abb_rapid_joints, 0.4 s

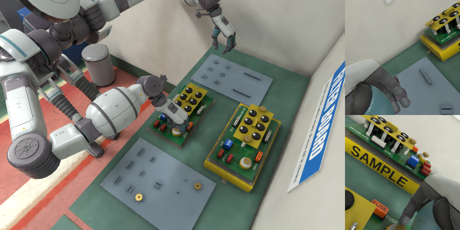R joints 127 34 -89 113 52 -84 81, 764 -1 869, 4 0 -100, 100 -1 4, 15, tips 21 33 153, 24 81 154, 9 56 87. L joints 148 81 -99 108 79 -67 30, 726 486 975, 1 -1 -100, -100 0 -1, 29, tips 22 -33 153, 34 -82 155, 9 -83 154. Torso joints 270. Base. Camera 1031 -477 1721, -31 50 -81, 84 54 2
T_ROB_R: MoveAbsJ [126.6,33.8,-88.7,112.5,51.9,-84.0,80.7], vmax, fine, tool0;
T_ROB_R: g_MoveTo 15.2;
T_ROB_R: Set_thumb [20.8,33.1,152.8];
T_ROB_R: Set_index [24.1,81.4,154.4];
T_ROB_R: Set_middle [9.0,56.1,86.8];
T_ROB_L: MoveAbsJ [147.7,80.8,-98.8,108.1,79.2,-66.9,29.9], vmax, fine, tool0;
T_ROB_L: g_MoveTo 28.9;
T_ROB_L: Set_thumb [21.8,-33.1,152.8];
T_ROB_L: Set_index [33.9,-82.2,154.8];
T_ROB_L: Set_middle [9.4,-82.7,154.2];
Set_torso [270.4];
Set_base [0.0,0.0,0.0];

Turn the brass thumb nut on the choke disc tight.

T_ROB_R: g_MoveTo 1.9;
T_ROB_R: Set_thumb [2.3,43.3,153.2];
T_ROB_R: Set_index [41.4,72.2,154.8];
T_ROB_R: Set_middle [8.9,56.1,86.9];
T_ROB_L: g_MoveTo 29.3;
T_ROB_L: Set_thumb [21.9,-33.2,153.2];
T_ROB_L: Set_index [33.9,-82.3,154.8];
T_ROB_L: Set_middle [9.3,-82.3,154.2];
Set_base [0.0,0.1,0.0];
